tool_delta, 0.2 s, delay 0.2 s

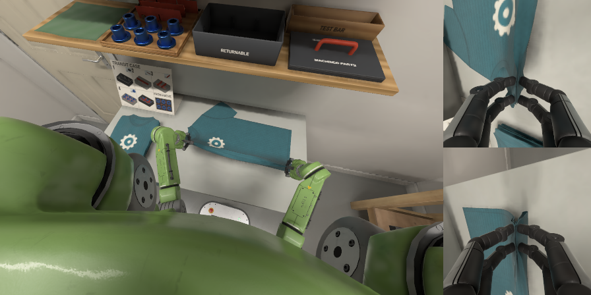R 367 753 252, 11 91 40, -25 42 -87, 1, tips 18 -10 145, 18 7 143, -18 8 144, -18 -9 145. L -209 752 413, 12 91 40, -24 42 -87, 2, tips 18 9 144, 18 -9 144, -18 -11 145, -18 8 144. Base. Camera 864, 0 90 44, 100 0 0

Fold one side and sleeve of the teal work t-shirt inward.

R500505502497500500499t500525485i500467478m500467477r500535476 L500504503496499500498t500476486i500535477m500536476r500467478
